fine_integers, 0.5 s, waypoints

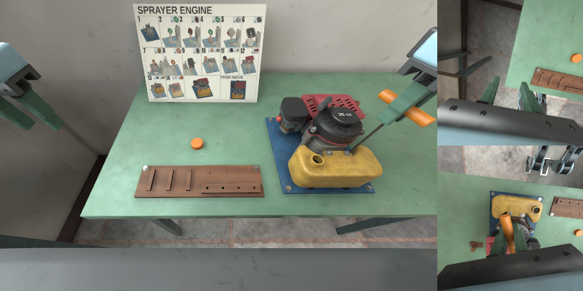R 412 -294 208, 0 0 -100, -34 94 0, 15. L 414 320 188, 0 0 -100, 0 -100 0, 44. Base. Head 0 54. Camera 212 0 398, 58 0 -81, 0 -100 0
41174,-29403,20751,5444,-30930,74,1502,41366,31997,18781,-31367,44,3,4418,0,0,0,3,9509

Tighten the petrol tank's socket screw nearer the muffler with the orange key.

41255,-29327,20137,5674,-30904,69,0,41365,31996,18748,-31366,47,11,4418,3,-1,0,6,9504
